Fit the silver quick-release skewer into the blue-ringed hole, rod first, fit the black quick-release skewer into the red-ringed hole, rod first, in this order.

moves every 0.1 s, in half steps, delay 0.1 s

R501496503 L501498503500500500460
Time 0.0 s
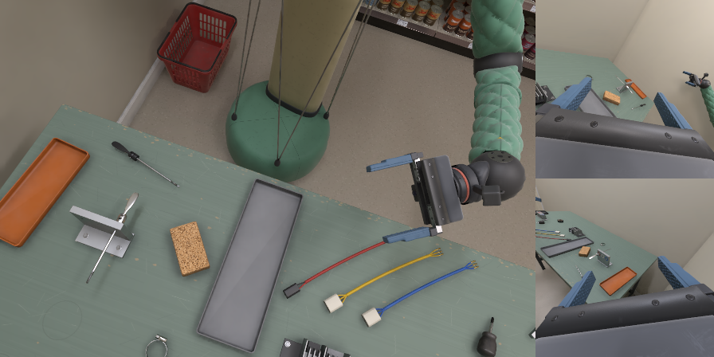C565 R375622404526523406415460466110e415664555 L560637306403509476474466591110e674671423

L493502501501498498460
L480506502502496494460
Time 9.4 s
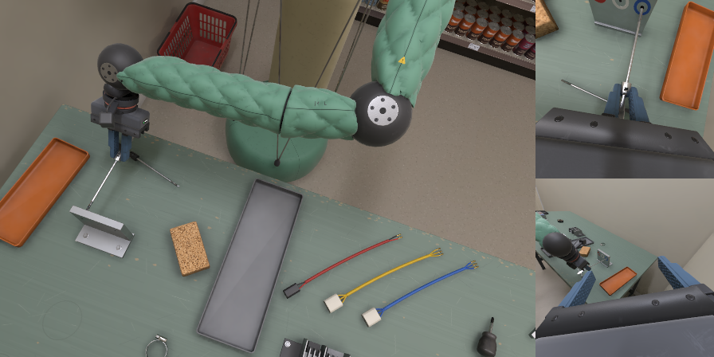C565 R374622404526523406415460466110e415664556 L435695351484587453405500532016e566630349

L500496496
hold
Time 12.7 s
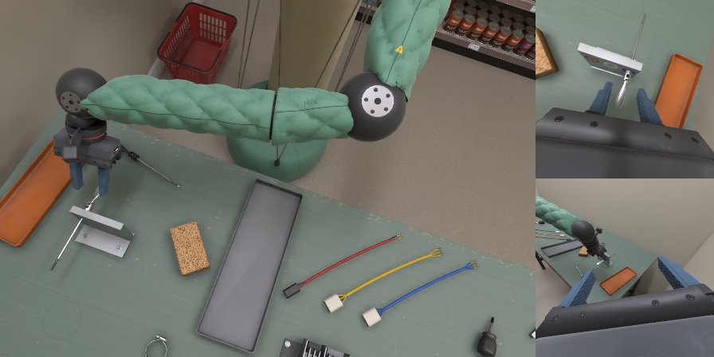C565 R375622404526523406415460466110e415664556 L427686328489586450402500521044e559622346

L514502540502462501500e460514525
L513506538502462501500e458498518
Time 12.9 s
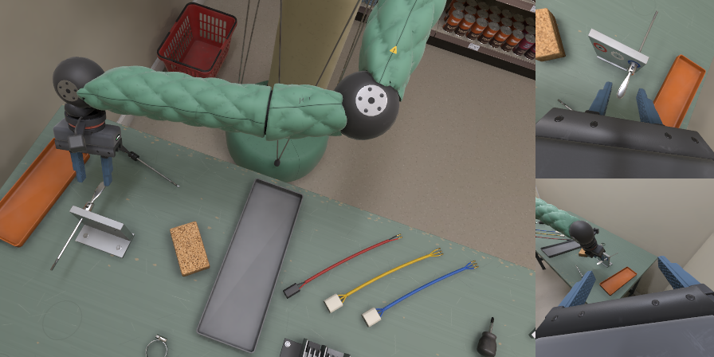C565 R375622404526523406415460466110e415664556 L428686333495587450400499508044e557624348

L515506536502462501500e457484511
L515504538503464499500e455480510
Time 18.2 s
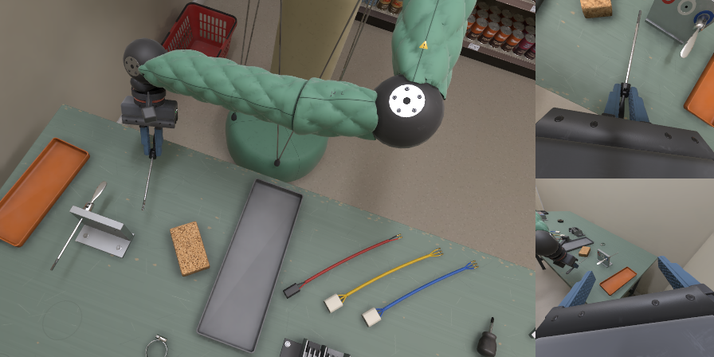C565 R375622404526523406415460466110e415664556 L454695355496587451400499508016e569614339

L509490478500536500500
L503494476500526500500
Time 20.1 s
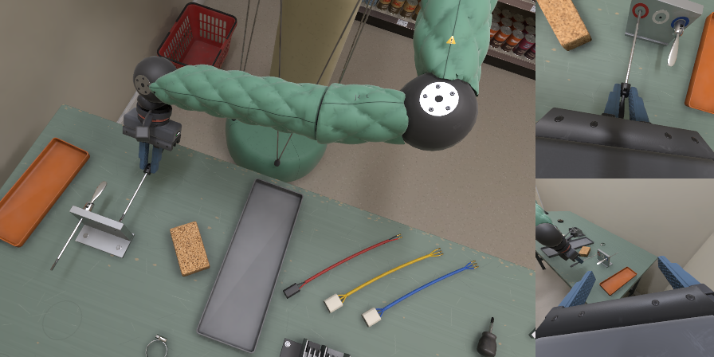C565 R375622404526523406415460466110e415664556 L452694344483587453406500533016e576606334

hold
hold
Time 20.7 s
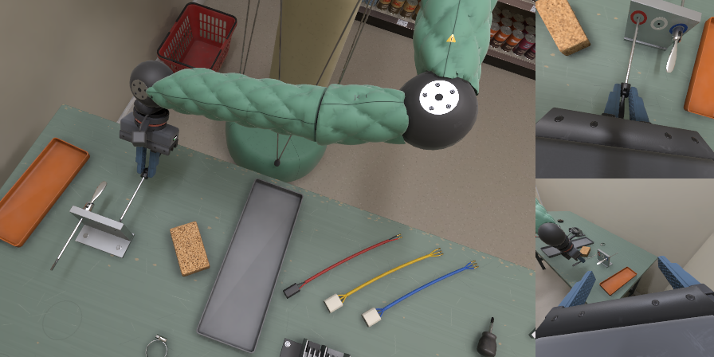C565 R375622404526523406415460466110e415664556 L451694341483587453406500533016e576605334

L478496431e481496503
L476496421e477496504
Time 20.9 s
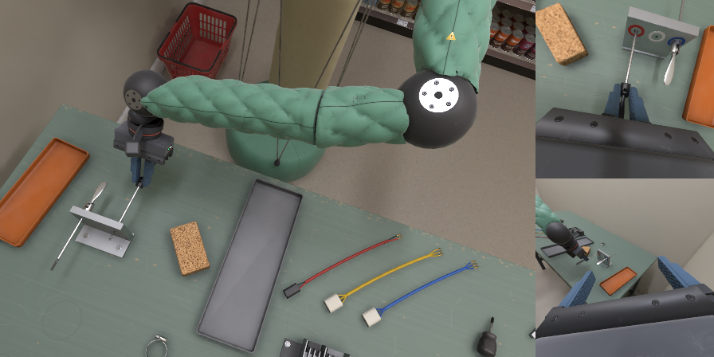C565 R374622404526523406415460466110e415664556 L449694334484587453406500533016e575604334

L478496422e474496505
L479496429e472498506
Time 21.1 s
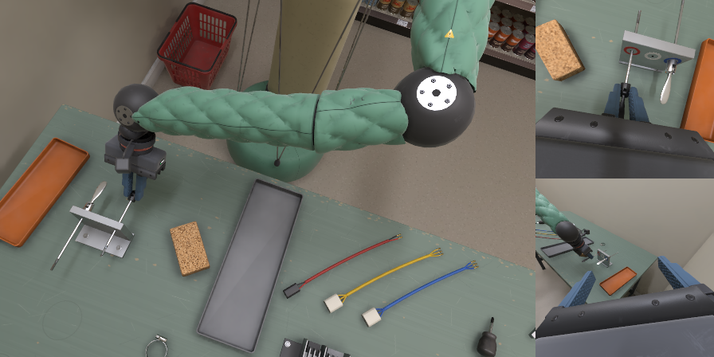C565 R374623404526523406415460466110e415664556 L446694325484587453406500533016e574603334

L485496446
L491496464
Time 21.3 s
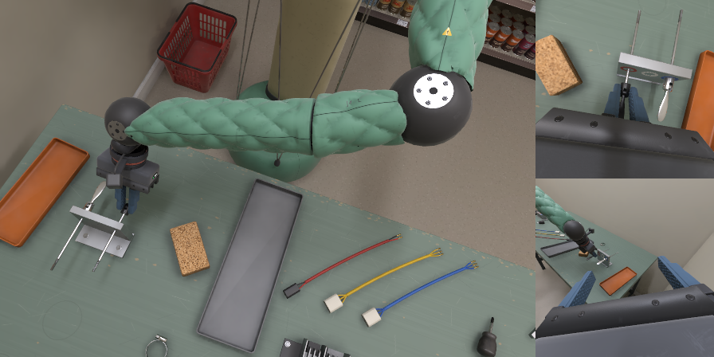C565 R374623404526523406415460466110e416664556 L443694318484587453406500533016e572602334

L496494479
L497494486
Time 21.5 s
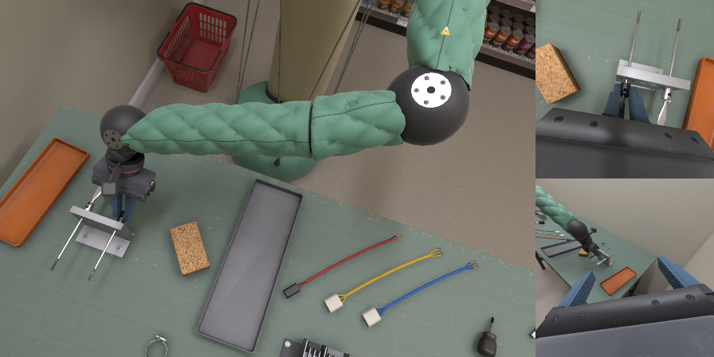C565 R374622404526523406415460466110e416664556 L442694315483587453406500533016e571602334

hold
hold
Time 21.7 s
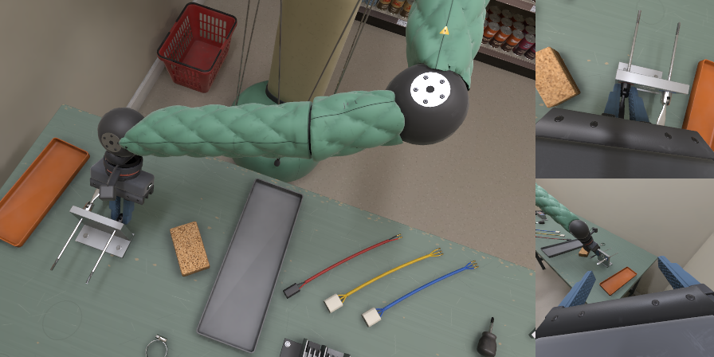C565 R375622404526523406415460466110e416664556 L442694314483587453406500533016e571602335

hold
L501496498499498502528
hold
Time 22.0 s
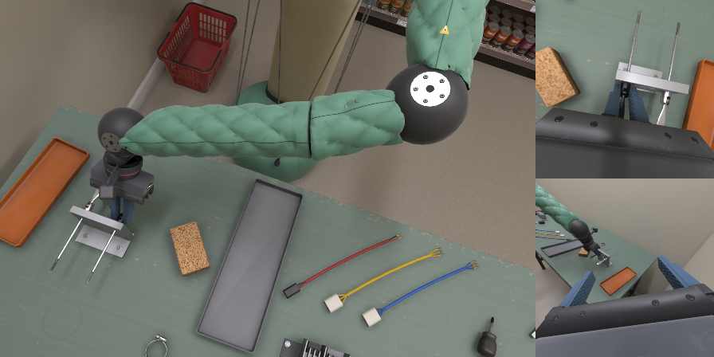C565 R375622404526523406415460466110e415664556 L442694314483587453406500533016e571602335

hold
L503498499
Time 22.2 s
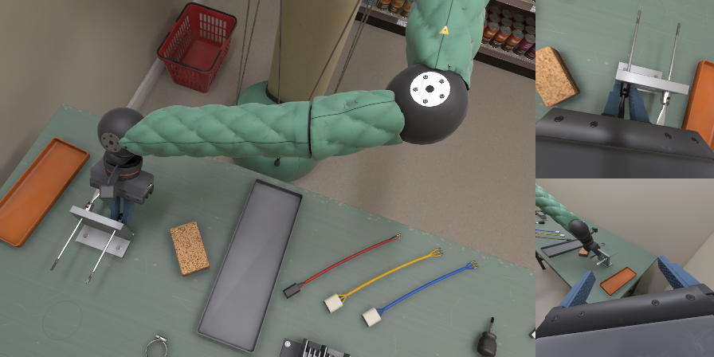C565 R375622404526523406415460466110e415664556 L442694314483587453405499532026e570602335

hold
hold
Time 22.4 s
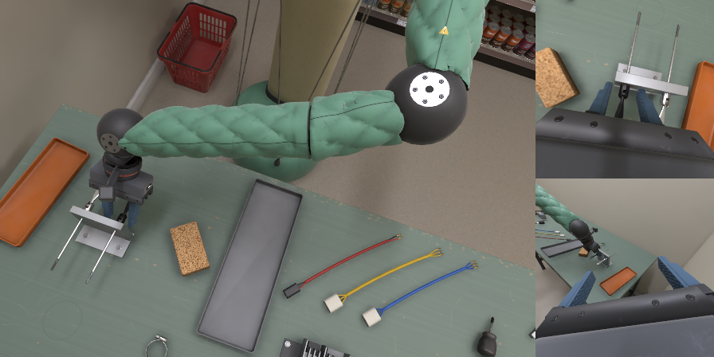C565 R374623404526523406415460466110e415664556 L442694313483587453405499532044e571602335

L504490506
L507480509
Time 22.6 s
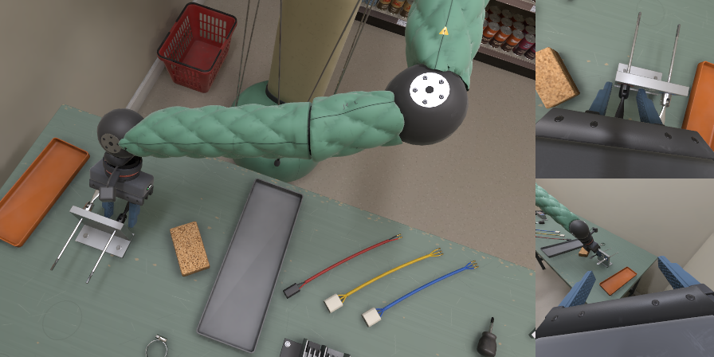C565 R374622404526523406415460466110e416664556 L442694313483587453405499532044e571602335

L510462519
L513444531
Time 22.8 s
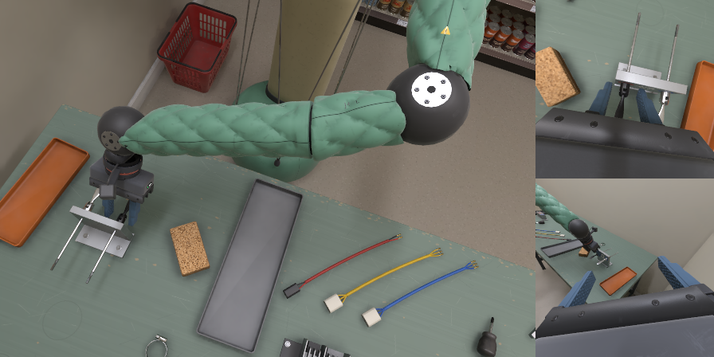C565 R375622404526523406415460466110e416664556 L442692314483587453405499532044e571602334

L515428543e506468490
L520422551e505464489
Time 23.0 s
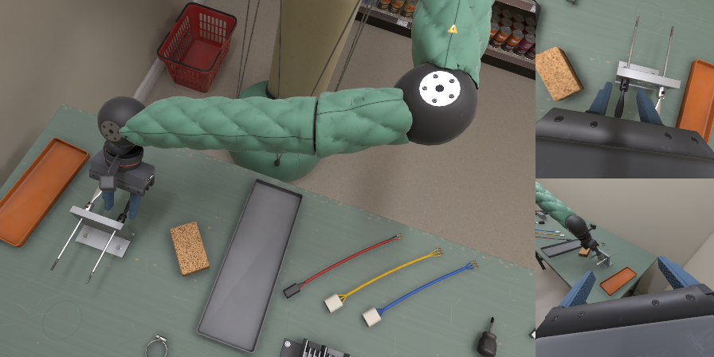C565 R375622404526523406415460466110e416664556 L443687317483587453405499532044e573599333

L521424554
L521430554
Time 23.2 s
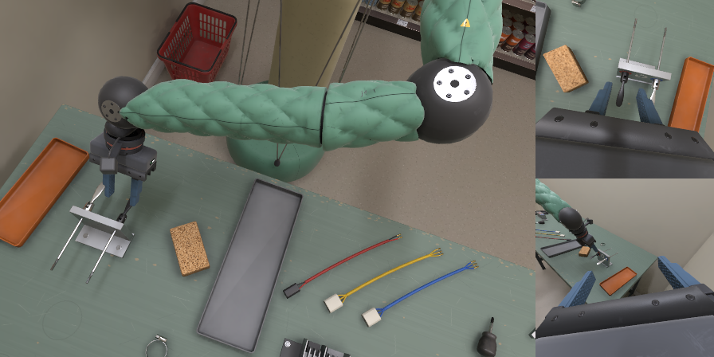C565 R375622404526523406415460466110e416664556 L445679322483586453405499532044e575595331

L519444544
L513458531
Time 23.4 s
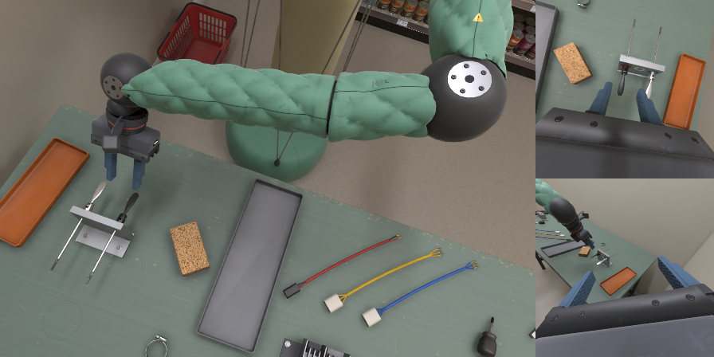C565 R375622404526523406415460466110e416664556 L447672328483586453405499532044e577592330

L508476518
L505490509
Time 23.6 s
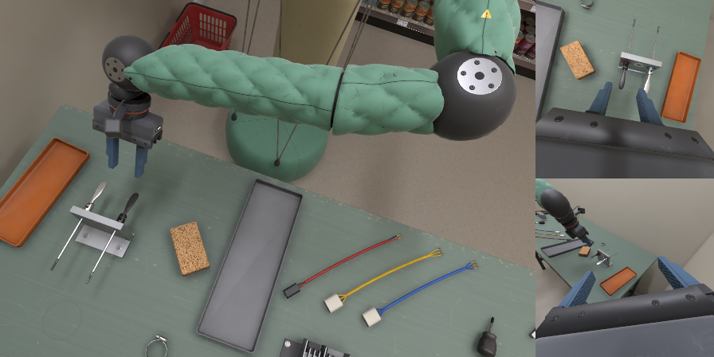C565 R375622404526523406415460466110e416664556 L448667332483586453405499532044e578590330

L503496503
hold
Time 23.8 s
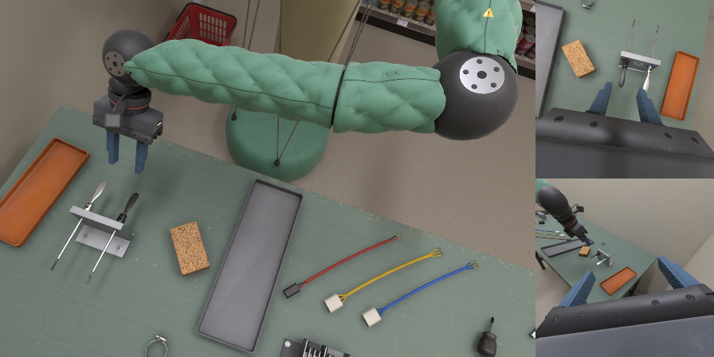C565 R374622404526523406415460466110e415664556 L448666332483587453405499532044e578590330

hold
hold
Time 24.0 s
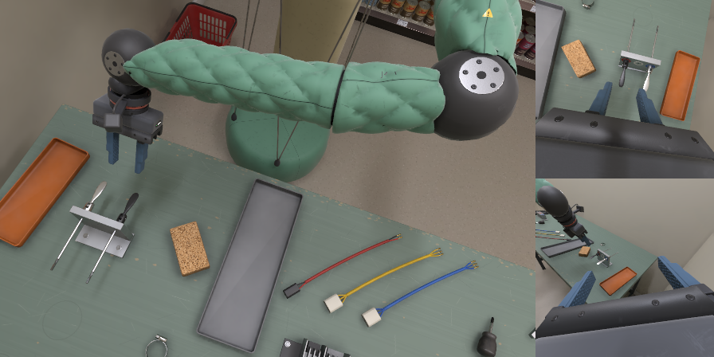C565 R374622404526523406415460466110e415664556 L448666332483587453405499532044e578590330

hold
hold
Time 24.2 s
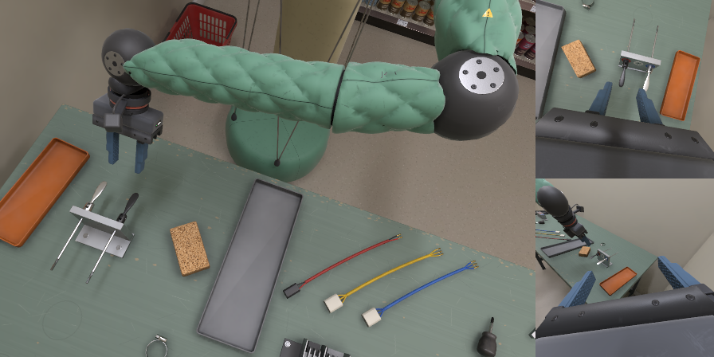C565 R375622404526523406415460466110e416664556 L448666333483587453405499532044e578590330

hold
hold
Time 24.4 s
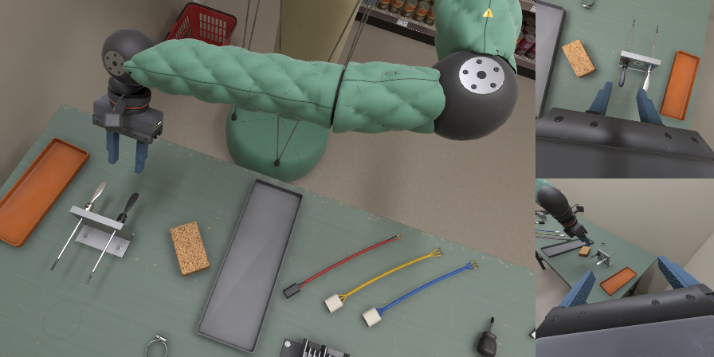C565 R375622404526523406415460466110e416664556 L448666333483587453405499532044e578590330

hold
hold
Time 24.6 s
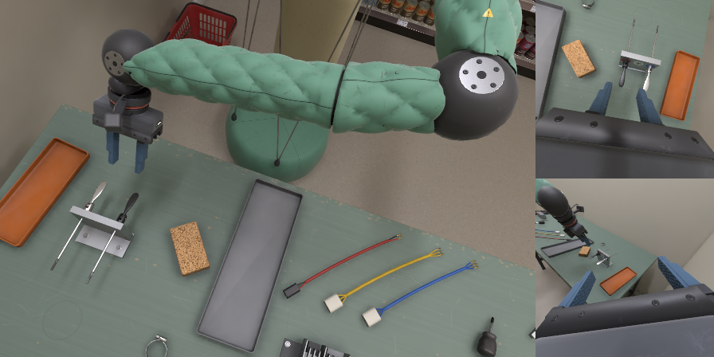C565 R375622404526523406415460466110e416664556 L448666333483587453405499532044e578590330

done
